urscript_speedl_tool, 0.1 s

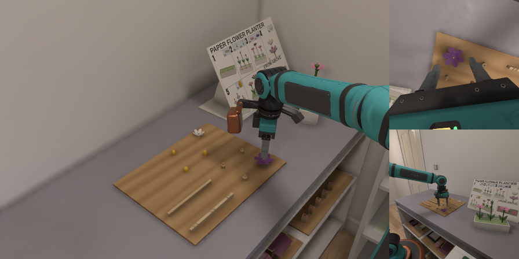R 210 741 943, 0 100 0, -22 0 -98, 67. Camera 819, -1 58 81, 100 1 0

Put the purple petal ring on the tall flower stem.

speedl(in_tool([0.004, -0.006, 0.070, 0.00, 0.00, 0.00]), a=5)
rq_move(100)
